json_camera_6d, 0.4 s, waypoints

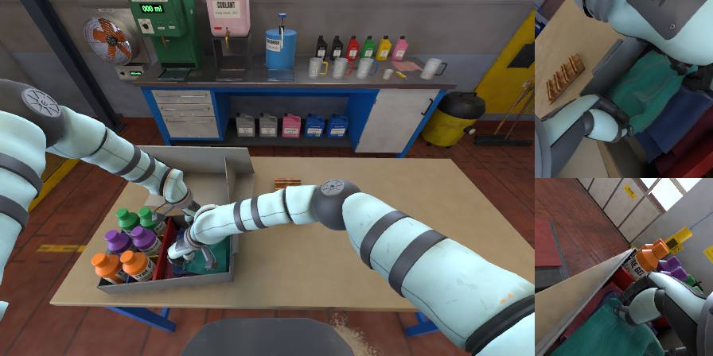R -234 242 584, -4 69 72, -99 4 -10, 0, tips 13 36 103, 17 49 104, 4 48 104. L -245 157 665, -42 66 63, -90 -22 -37, 0, tips 14 -42 102, 19 -50 107, 5 -35 100. Base. Head 0 45. Camera 1502, 0 -69 -72
{"right": {"position": [-0.234, 0.242, 0.584], "rotation": [0.100, 0.721, -0.686, -0.994, 0.043, -0.101], "gripper": 0.000, "thumb": [0.013, 0.036, 0.103], "index": [0.017, 0.049, 0.104], "middle": [0.004, 0.048, 0.104]}, "left": {"position": [-0.245, 0.157, 0.665], "rotation": [0.106, 0.720, -0.686, -0.902, -0.220, -0.370], "gripper": 0.000, "thumb": [0.014, -0.042, 0.102], "index": [0.019, -0.050, 0.107], "middle": [0.005, -0.035, 0.100]}, "base": [0.000, 0.000, 0.000], "head": [0.001, 0.785]}

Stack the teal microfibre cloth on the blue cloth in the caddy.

{"right": {"position": [-0.248, 0.250, 0.590], "rotation": [0.102, 0.718, -0.688, -0.987, -0.012, -0.159], "gripper": 0.000, "thumb": [0.018, 0.066, 0.084], "index": [0.017, 0.027, 0.094], "middle": [0.004, 0.038, 0.099]}, "left": {"position": [-0.260, 0.165, 0.670], "rotation": [0.107, 0.721, -0.684, -0.882, -0.250, -0.401], "gripper": 0.000, "thumb": [0.018, -0.071, 0.083], "index": [0.015, -0.020, 0.091], "middle": [0.005, -0.033, 0.099]}, "base": [0.000, 0.001, 0.000], "head": [0.001, 0.785]}
